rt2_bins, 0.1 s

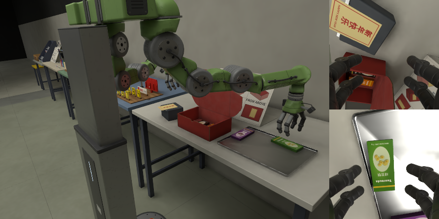R 640 -388 92, -1 1 -100, -99 15 1, 66, tips 18 -41 146, 18 41 147, -18 41 147, -18 -41 146. L 533 301 199, 8 -30 -95, 97 26 0, 66, tips 18 41 146, 18 -41 147, -18 -41 147, -18 41 147. Base. Camera -372 -832 598, 54 76 -36, 80 -59 -7

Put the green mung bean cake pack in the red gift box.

0 128 127 128 128 128 129 122 128 128 128 128 128 128 128 128 128 128 128 128 128 128 128 128 128 128 121 128 128 128 128 128 128 128 128 128 128 128 128 128 128 128
